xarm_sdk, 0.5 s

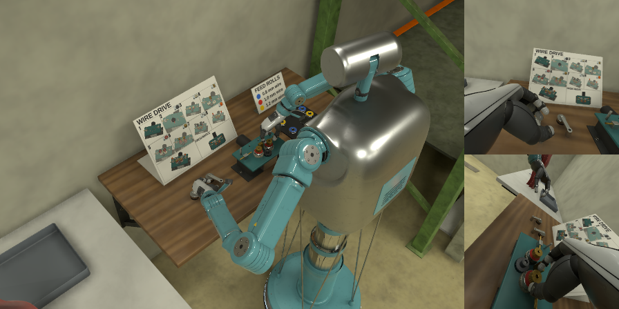R 399 -42 119, 0 -1 -100, 38 92 -1, 16, tips 14 25 124, 15 68 125, 6 43 68. L 350 315 157, 26 -70 -67, -94 -35 0, 22, tips 15 -29 125, 24 -66 126, 6 -65 126. Base. Camera -483 970 1461, 50 -46 -73, -67 -74 0
right.set_servo_cartesian([398.6, -41.6, 119.2, -179.3, 0.3, 157.5])
right.set_gripper_position(142)
right.move_thumb(14.3, 24.7, 124.0)
right.move_index(15.3, 67.9, 124.8)
right.move_middle(6.4, 43.5, 67.9)
left.set_servo_cartesian([349.7, 315.1, 157.2, 179.9, -48.1, -69.7])
left.set_gripper_position(193)
left.move_thumb(14.8, -28.6, 124.5)
left.move_index(24.2, -65.7, 125.8)
left.move_middle(6.1, -65.1, 125.5)
base.move(0.0, 0.0, 0.0)

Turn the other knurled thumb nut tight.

right.set_servo_cartesian([401.5, -41.4, 119.6, -179.4, 0.0, 205.8])
right.set_gripper_position(145)
right.move_thumb(15.2, 24.6, 124.0)
right.move_index(15.2, 68.2, 124.8)
right.move_middle(6.5, 43.6, 72.1)
left.set_servo_cartesian([350.0, 315.3, 157.0, 179.8, -48.2, -69.7])
left.set_gripper_position(196)
left.move_thumb(14.8, -28.7, 124.5)
left.move_index(24.2, -66.2, 125.8)
left.move_middle(6.1, -64.7, 125.6)
base.move(0.0, -0.1, 0.0)
